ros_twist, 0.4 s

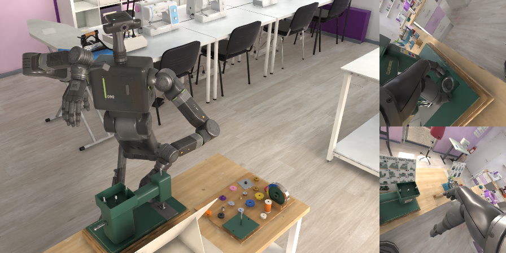R 504 9 535, 0 0 -100, 100 0 0, 96, tips 15 -12 123, 21 106 124, 4 106 125, -13 107 122, -28 104 102. L 407 225 76, 11 8 -99, -59 80 0, 54, tips 14 -13 124, 23 -81 125, 6 -82 125, -10 -40 65, -21 -39 59. Base. Camera 1722 622 1280, -84 -14 -52, -16 99 -1

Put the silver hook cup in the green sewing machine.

right_twist: {linear: {x: 0.001, y: 0.001, z: 0.000}, angular: {x: 0.00, y: 0.00, z: 0.00}}
right_gripper: {position: 0.096}
right_thumb: {thumb_x: 0.000, thumb_y: 0.000, thumb_z: 0.000}
right_index: {index_x: 0.000, index_y: 0.000, index_z: 0.000}
right_middle: {middle_x: 0.000, middle_y: 0.000, middle_z: 0.000}
right_ring: {ring_x: 0.000, ring_y: 0.000, ring_z: 0.000}
right_little: {little_x: 0.000, little_y: 0.000, little_z: 0.000}
left_twist: {linear: {x: 0.002, y: 0.000, z: 0.018}, angular: {x: 0.00, y: 0.00, z: 0.00}}
left_gripper: {position: 0.060}
left_thumb: {thumb_x: 0.001, thumb_y: 0.006, thumb_z: 0.003}
left_index: {index_x: 0.002, index_y: -0.002, index_z: 0.002}
left_middle: {middle_x: 0.000, middle_y: 0.000, middle_z: 0.000}
left_ring: {ring_x: 0.000, ring_y: 0.000, ring_z: 0.000}
left_little: {little_x: 0.000, little_y: 0.000, little_z: 0.000}
cmd_vel: {linear: {x: 0.000, y: 0.000}, angular: {z: 0.000}}
